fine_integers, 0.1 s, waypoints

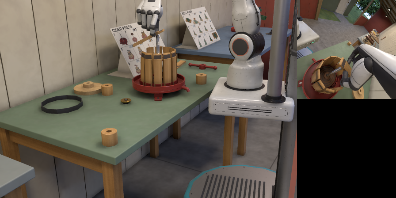R 478 -35 1023, 5 4 -100, -13 99 3, 18, tips 24 39 154, 24 92 156, 9 64 89, -15 61 79, -31 60 72. Base. Camera -25 1487 1302, 31 -89 -34, -95 -32 -3
47790,-3498,102318,-1963,30828,587,1750,2362,3934,15375,2432,9211,15645,902,6417,8871,-1451,6124,7922,-3126,5978,7222,0,0,0

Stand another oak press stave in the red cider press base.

47992,-3431,101435,-1931,30970,577,1371,2462,4134,15375,2529,9029,15554,902,6317,9171,-1449,6022,8240,-3027,5878,7422,-9,-56,2
